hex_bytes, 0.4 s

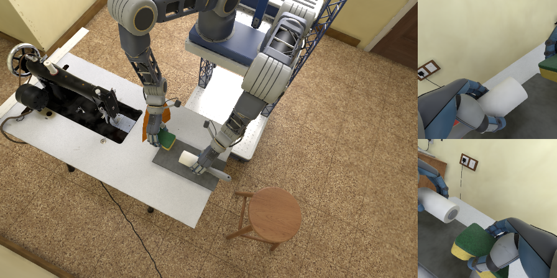R -97 975 395, 32 90 -31, -42 -16 -89, 49, tips 13 6 105, 18 69 105, 3 68 105, -11 65 103. L 42 978 299, -40 92 -1, 42 20 89, 46, tips 13 -9 104, 18 -68 105, 3 -68 105, -11 -68 102. Camera 1052, 9 92 38, 100 -10 0

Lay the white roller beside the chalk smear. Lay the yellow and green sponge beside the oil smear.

A5E4238C480A80C80E93C8008008008008008008008008008008008008D042194A89D7FF84B9C0800800800800800800800800800800800800
